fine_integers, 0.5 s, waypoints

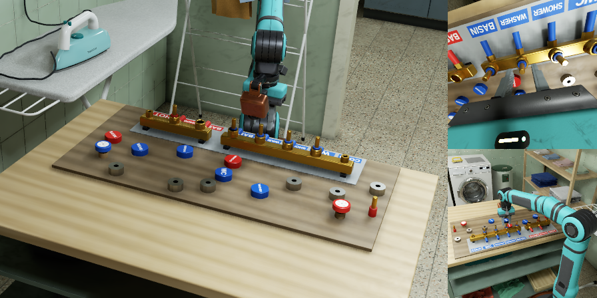R 560 244 114, 0 0 -100, -16 99 0, 37. Base. Camera 2171 1005 1004, -77 -42 -48, -50 86 6
55994,24431,11379,-2459,31304,-7,3749,0,0,0

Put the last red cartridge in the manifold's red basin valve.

58094,32361,13943,-2459,31313,-10,3749,-13,-22,0
